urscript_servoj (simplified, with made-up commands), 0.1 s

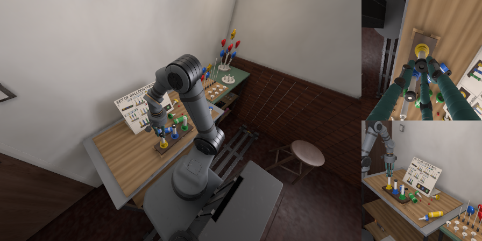R joints 77 -88 21 125 -10 41 30, 384 -94 186, -1 1 -100, 50 87 0, 33. Torso joints 809. Base. Camera -6 115 848, 45 -44 -78, -70 -71 0
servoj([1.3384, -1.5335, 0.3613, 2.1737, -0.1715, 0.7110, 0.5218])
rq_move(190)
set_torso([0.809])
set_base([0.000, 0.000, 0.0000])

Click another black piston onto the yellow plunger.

servoj([1.3426, -1.5353, 0.4001, 2.1796, -0.1558, 0.6596, 0.5320])
rq_move(255)
